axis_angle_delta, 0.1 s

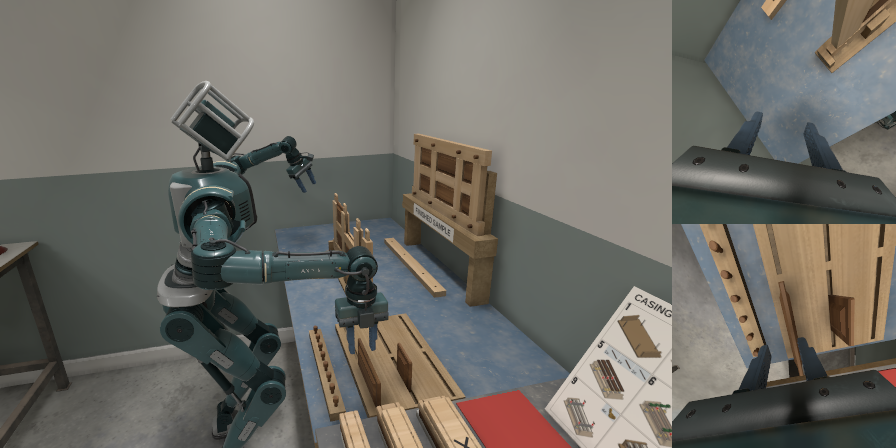R 379 -570 136, 1 0 -100, 100 0 1, 38. L 407 400 291, 40 11 -91, -74 -55 -39, 59. Base. Camera 179 -1281 692, 19 92 -33, 98 -21 -3

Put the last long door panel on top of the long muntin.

right position: 0.7 0.0 -0.4; rotation: 0.29 0.96 0.00 0.5
left position: 0.0 0.0 0.0
